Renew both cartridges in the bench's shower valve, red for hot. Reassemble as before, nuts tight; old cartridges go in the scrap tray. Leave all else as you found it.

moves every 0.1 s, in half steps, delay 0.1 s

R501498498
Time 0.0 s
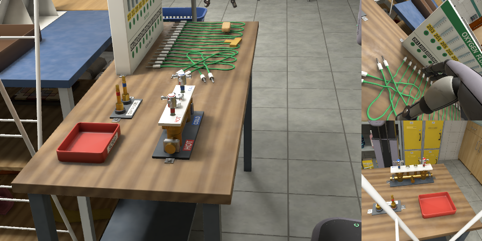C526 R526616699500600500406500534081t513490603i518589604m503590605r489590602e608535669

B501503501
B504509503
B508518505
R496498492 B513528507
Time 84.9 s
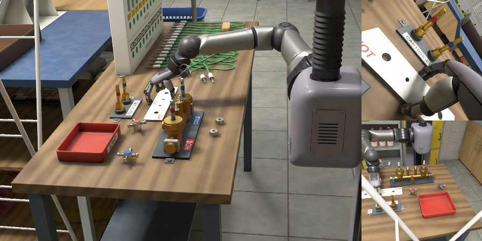C526 R472674631499600500402499518064t513501605i520578605m505578605r491536547e570629637

R500498497t500499500m500504500r501499505
R500488497
R500472497r500499504
R501444496501504498500m500497500
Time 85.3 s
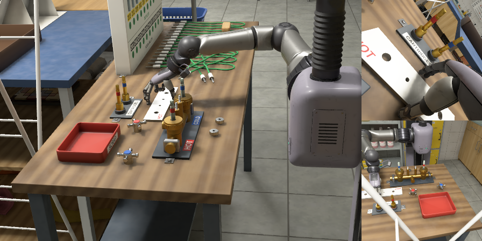C526 R472673631500600500402500518073t513497605i520581605m505585605r492534553e570629637

R503420492501516498500m500496500
R510398480500544500500
R516388467500576500500e476464492
R523382455500606500500e457442484
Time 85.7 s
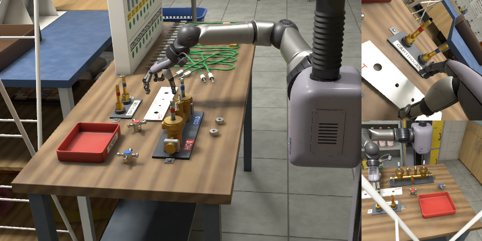C526 R473662630500600500404500527071t513497605i520581605m505582605r492534555e569626637

R527384448501624498500t500503500i500496500m500496500e435420470
R528396444503634500500i500498500m500498500e420406457
R529412442503638500500t500510501i500495501m500495500r500500498e417392438
R528442441503638500500t500501500i500499500m500499500r500501500e422382419
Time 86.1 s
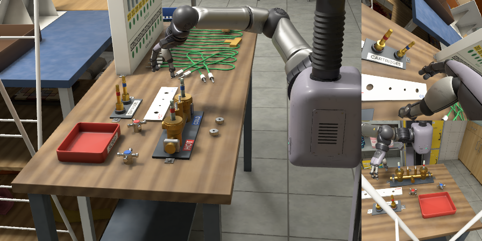C526 R477643622500600499441501581066t513500605i520578605m505579605r492534555e560614633

R529464442501638498500t500509500i500495500m500495500r500500499e434376400
R531482443501638498500t500498499i500501499m501500500r500500501e443384387
R533490445503640500500t500504500i500499500m500496500e449398379
R533496445503640500500t500495500i500502500m500501500e453416377
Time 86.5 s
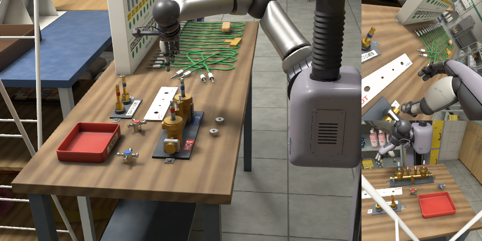C526 R482636613500600499518501598056t513506605i520575606m505576605r492534554e548594617

R531496443503638500500t500497500e458432376
R529498442500634500500m500502500e465448381
R527496445500628500500e472462389
R523496455500604500500e479474409
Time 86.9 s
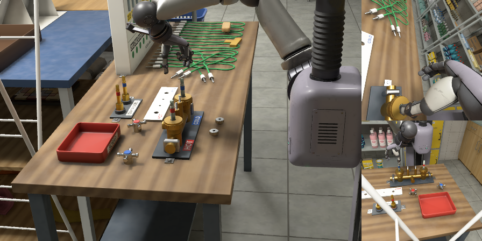C526 R487635604501600500584499555061t513502605i520576606m505576605r492534555e541581597

R516496467500574500500e486484431
R508498481500542500500e492492460
Re497498480
R501500496
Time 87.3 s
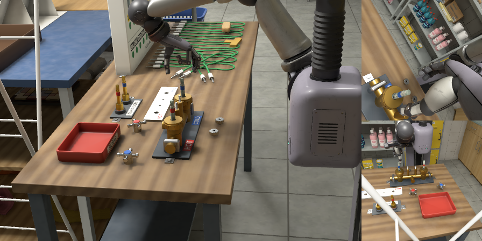C526 R490635598500600500600500505062t513502605i520576606m505577605r492534555e538577583

hold
hold
R502510497
R502524497e495500489
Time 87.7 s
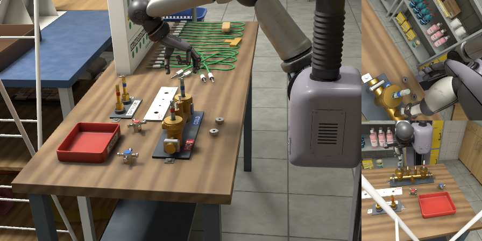C526 R490635597500600500600500504062t513502605i520576606m505577605r492534555e538578583

R501550498e486502475
R501570498e475508462
R500586497e468514455
R501588498e466520455
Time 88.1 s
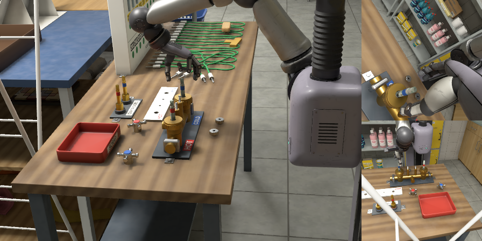C526 R490642597501600500600499504062t513502605i520576606m505577605r492534555e535578579

R501572498e470518463
R501550498e479514475
R501526498e489508485
hold
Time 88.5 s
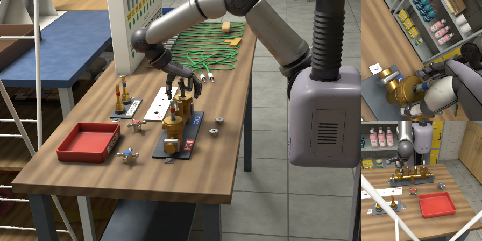C526 R490656597501600500600499504062t513502605i520576606m505577605r492534555e530582572

hold
Rt500503500i500497500m500496500
Rt500510500i500489500m500488500
Rt500510500i500489500m500489500
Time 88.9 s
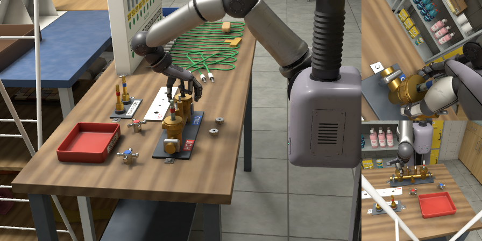C526 R490657597501600500600499504061t513502605i520576606m505576605r492534555e529582572

Rt500509500i500496500m500495500
Rt500502500
Rt500511499i499495499m500494498r500500498
Rt501519498i499490499m500490498
Rt501522496i499489498m500488497r500500497
Rt501523496i499487498m500487497
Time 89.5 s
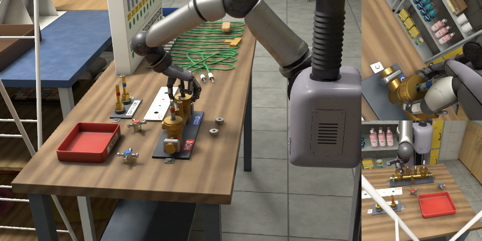C526 R490657597500600500600500504047t513509605i520568605m505568605r492534553e529582572

Rr500500498
Rm500487497r500500498
Rr500500498
hold
Rr500500498
R501498498500492500500
R501498498499450502500e510490463
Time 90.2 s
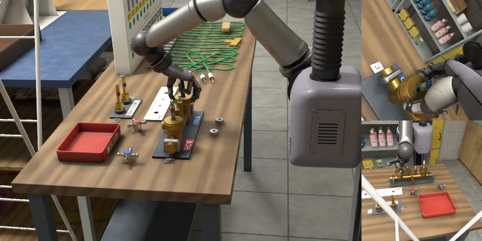C526 R491657597500600500600500504046t513509605i520568605m505568605r492534549e529582572

R501498498499404502500r500501499
R501498498500368500500e550462455
R500498497500354500500
R498498499500352500500e583450491
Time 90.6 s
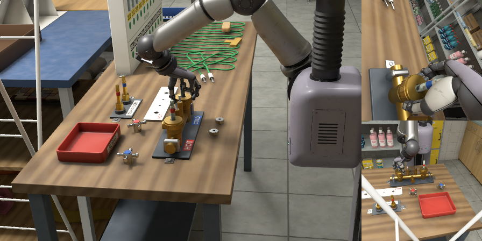C526 R491657597500600500583500555046t513509605i520568605m505568605r492535548e533578566

R500498497502356501500t501523496i499488499r500501499
R500498497502382501500e576464511
R500498497500412500500
R500498497500436500500
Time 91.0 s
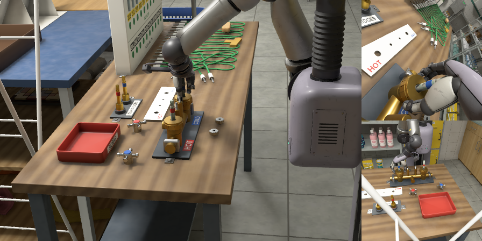C526 R491657597500600500519500598046t513509605i520568605m505568605r492536547e547571564

R500498497500446500500e538486525
R502500497498448499500e539492575
R502500497498442499500e546510659
R501500498498432499500e554540719
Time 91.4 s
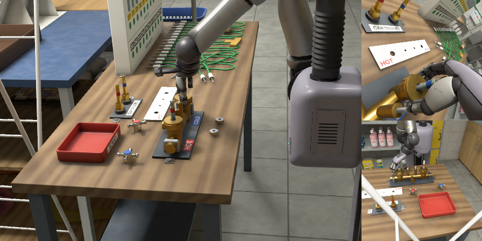C526 R491657597501600500485500599046t513510605i520569605m505568605r492536547e554568570

R500498497499422502500e559578737
R500498497499416502500e559614723
R500498497499406502500e563652703
R501500496499396502500e565684677
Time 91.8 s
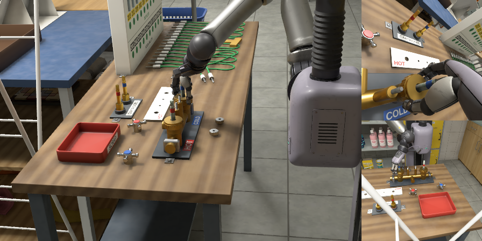C526 R491657597501600500442500581046t513510605i520569605m505569605r492536547e564578606

R501500496499386502500e564710647
R501500496499374502500e555724609
R501500496498366499500e541702569
R501500498498360499500e526652536
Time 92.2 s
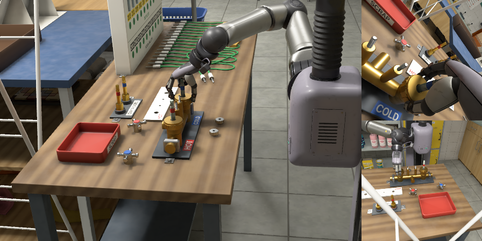C526 R490657597500600500403500526046t511510605i520569605m505569605r492536547e574610633

R503500500498360499500
R503500500498358499500
R501498498500370500500t503516498i499491499m500490498
R501498498499410502500t501505500i500497500m500497500
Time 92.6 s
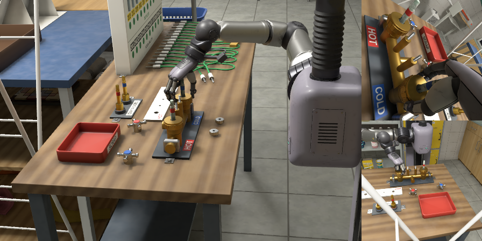C526 R490657597500600500416501446046t511509605i520568605m505568605r492536547e577628637

R501498498499466502500t499499500i500501500m500501500
R503494500500538500500t499498500i500503500m500503500
R503490500501596498500t499498500i500504500m500504500
R501486498501632498500t500496500i500504500m500504500
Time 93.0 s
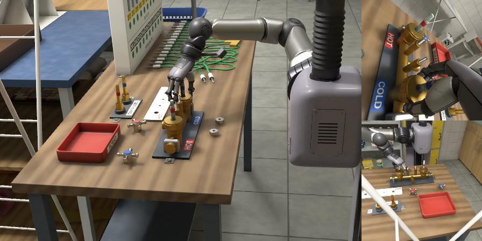C526 R490656597500600500424500435051t511507605i520570606m505571605r492536547e575626637

R500484497500646500500t501496500i500504500m500504500r500499504
R498486496500650503500t501498500e475452494
R497488498500650503500t502500500i500501500m500501500r500499505e447420484
R497494498500650503500r500499504
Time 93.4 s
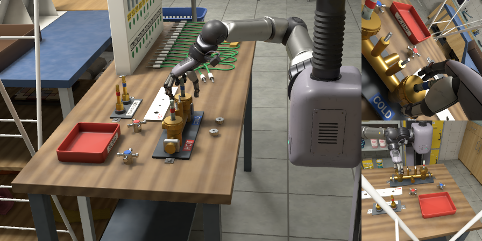C526 R491654597501600500401501514059t511504605i520575606m505575605r492535551e576625637

R498496499500650503500r500499504
R498498499500650503500
R498498499502650501500
R500498497502650501500e405402407
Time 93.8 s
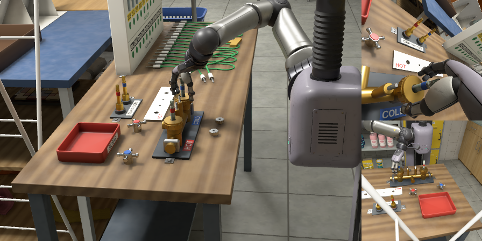C526 R491654597500600499457501590058t512504605i520575606m505575605r492534555e557602626

R500500497503648500500e416404390
R501500498503648500500e430408378
R501502498503650500500e439420370
R501504498502650501500e442436365
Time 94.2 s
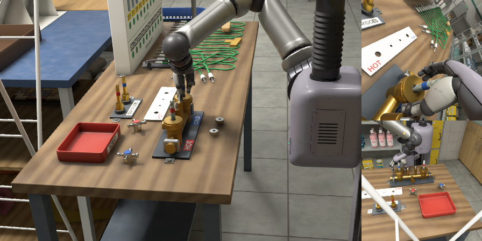C526 R491654597501600500532500595058t513504605i520575606m505575605r492534555e546590612

R500508497502650501500e444456366
R500508497502648501500e442478375
R498508496502636501500t500504500i500496500m500495500e447496393
R498506496502594501500t500503500i500498500m500496500e462504426
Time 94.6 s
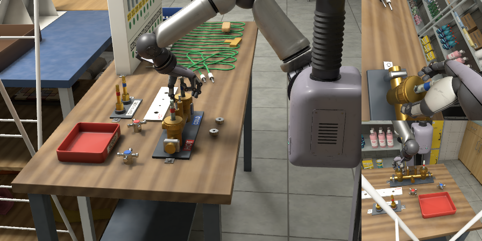C526 R491656597501600500597499526057t513505605i520574606m505574605r492534555e534581585

R498502496500548503500t500507500i500498500
Rt501515499i499494500m500493499r500500498
Rt501523496i499489499m500489498
Rt501522496r500500497
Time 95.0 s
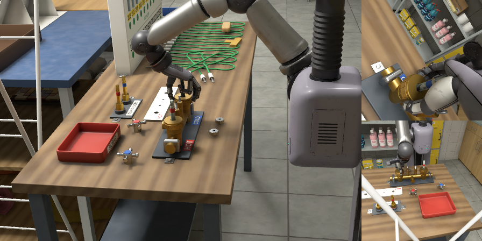C526 R490657597500600500600500505047t513510605i520570605m505570605r492534553e532581581

Rt501524496i499488499m500488498
Rr500500498
R502498497500490500500t501523496r500500498e497498480
R502498497500448500500t501522496i499490499m500490498r500500498e503488438
R502498497500400500500t501521496i499491499r500500498
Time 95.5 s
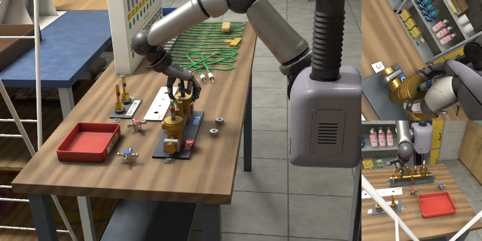C526 R490657597500600500599500512046t513510605i520569606m505569605r492534551e532581578

R502498497500366500500t500520497r500500498
R503498500501354498500m500491498r500501498
R503498500501350498500t499519497e580452496
R501498498500356500500i500492499r500501499
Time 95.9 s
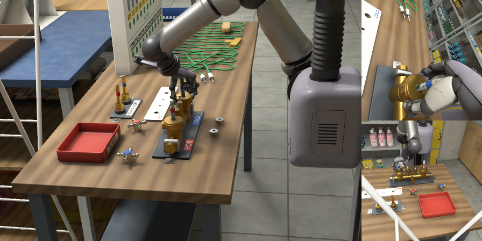C526 R490657597500600500560500580047t513509605i520569605m505569605r492534548e541574569

R501498498500380500500r500501499
R501498498500406500500t499519497e564476524
R501498498502424501500
R501500498500432500500e550490553
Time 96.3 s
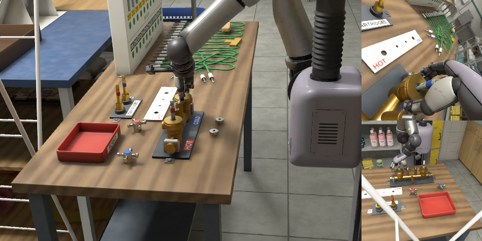C526 R490657597500600500501500600047t513510605i520569605m505569605r492535547e552569573

R503500500500430500500e553508622
R501500498498424499500e555542690
R501498498499418502500e560580721
R501498498499412502500e560616714
